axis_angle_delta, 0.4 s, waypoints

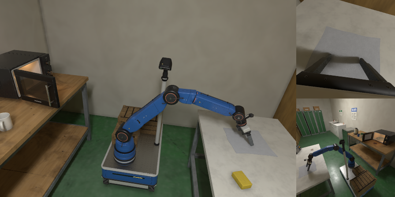R 339 916 758, -10 53 -84, 98 18 0, 118. Camera 1583 225 1691, -87 -8 -48, -12 99 7

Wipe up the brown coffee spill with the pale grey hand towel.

position: 0.0 -0.3 -0.3; rotation: -0.99 -0.16 -0.01 0.5; gripper: 9.8
